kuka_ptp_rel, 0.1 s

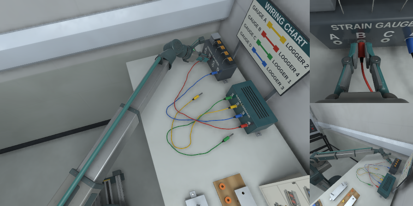R joints 45 89 249 251 133 55 62, 728 -862 53, -2 -83 -56, -100 2 0, 13. Torso joints 600. Base. Camera 158 -438 804, 45 -10 -89, -29 -96 -4

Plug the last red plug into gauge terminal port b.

PTP_REL {A1 0.06, A2 -0.02, A3 0.5, A4 0.5, A5 0.05, A6 -0.05, A7 -0.05}
GRIP(0.0)
